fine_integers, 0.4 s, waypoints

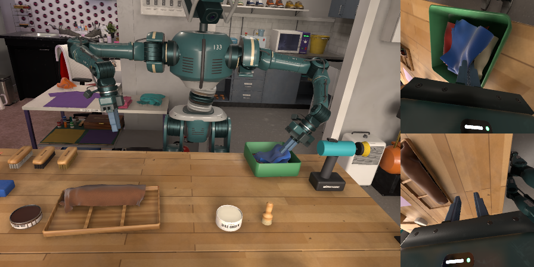R 406 -322 172, 17 18 -97, -99 0 -17, 30. L 360 348 70, 4 -56 -82, -7 82 -57, 3. Base. Camera 1352 -60 604, -90 5 -43, 3 100 6
40650,-32182,17224,-20594,20339,63,3032,35981,34816,6981,-1213,29786,-9250,342,0,0,0

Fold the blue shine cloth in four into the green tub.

40650,-32177,17206,-20594,20339,63,3032,35941,35117,6560,-1239,29952,-8806,0,0,-25,0
